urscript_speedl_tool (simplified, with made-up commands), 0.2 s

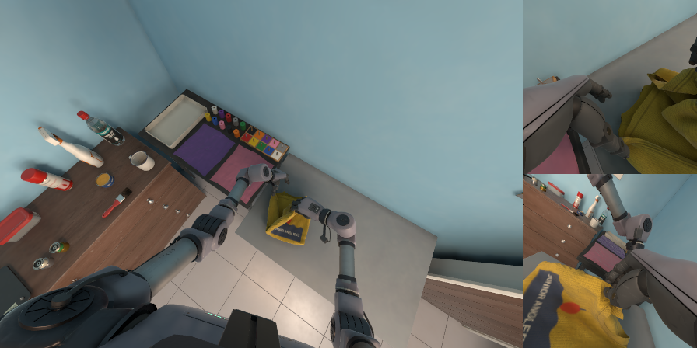R 163 816 135, -28 95 15, -76 -31 57, 0, tips 16 47 121, 22 61 126, 5 59 126, -11 53 122, -29 53 110. L 100 883 267, 12 93 -35, -71 -17 -68, 93, tips 15 7 124, 25 -101 126, 5 -102 126, -11 -40 66, -27 -38 59. Base. Camera 991, 0 93 36, 100 0 0

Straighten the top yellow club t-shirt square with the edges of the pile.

right: speedl(in_tool([0.000, 0.000, 0.000, 0.00, 0.00, 0.00]), a=5)
right: rq_move(255)
right: set_thumb([0.000, 0.000, 0.000])
right: set_index([0.000, 0.000, 0.000])
right: set_middle([0.000, 0.000, 0.000])
right: set_ring([0.000, 0.000, 0.000])
right: set_little([0.000, 0.000, 0.000])
left: speedl(in_tool([0.009, 0.022, 0.008, -0.03, -0.06, 0.13]), a=5)
left: rq_move(31)
left: set_thumb([-0.001, -0.022, 0.000])
left: set_index([0.003, 0.008, 0.002])
left: set_middle([0.000, 0.010, 0.000])
left: set_ring([0.000, 0.000, 0.000])
left: set_little([0.000, 0.000, 0.000])
set_base([0.000, 0.000, 0.00])
